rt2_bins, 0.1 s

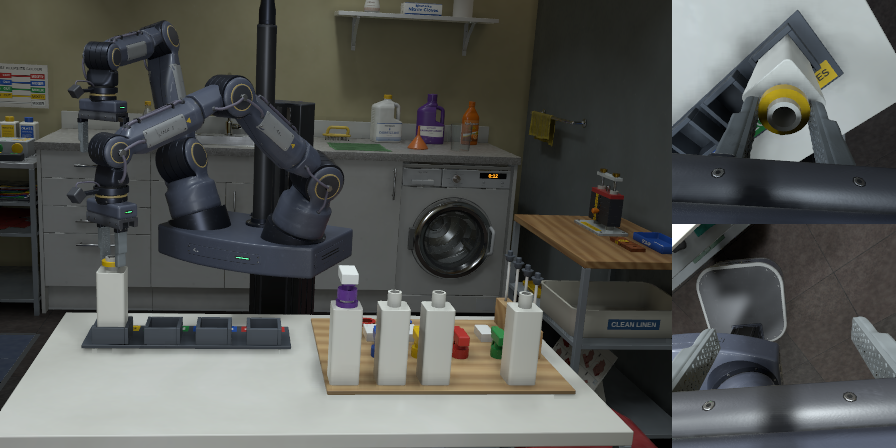R 307 -260 356, 0 0 -100, 0 -100 0, 110. L 586 -11 183, 0 1 -100, -27 -96 -1, 41. Base. Camera 1868 1034 635, -90 -38 -22, -40 91 5

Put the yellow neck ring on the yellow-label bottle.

0 128 128 128 128 128 128 0 128 128 126 128 128 128 179 128 128 128
